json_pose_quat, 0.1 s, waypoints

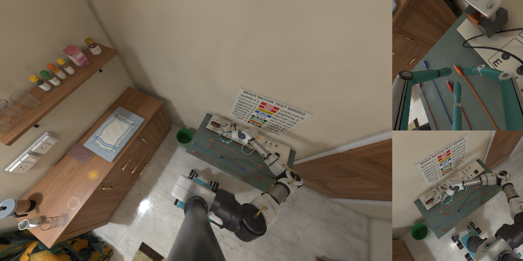R 536 38 881, -6 66 -75, 26 -71 -65, 26, tips 0 -19 199, 17 10 200, -17 10 199. Base. Camera 31 20 1991, 37 20 -91, 46 -89 0
{"arm": {"position": [0.536, 0.038, 0.881], "rotation": [0.354, -0.926, -0.134, -0.019], "gripper": 0.026, "thumb": [0.000, -0.019, 0.199], "index": [0.017, 0.010, 0.200], "middle": [-0.017, 0.010, 0.199]}, "base": [0.000, 0.000, 0.000]}

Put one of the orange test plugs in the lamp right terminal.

{"arm": {"position": [0.518, 0.074, 0.842], "rotation": [0.436, -0.897, -0.068, 0.013], "thumb": [0.000, -0.020, 0.199], "index": [0.017, 0.010, 0.199], "middle": [-0.018, 0.011, 0.200]}, "base": [0.000, -0.001, 0.000]}
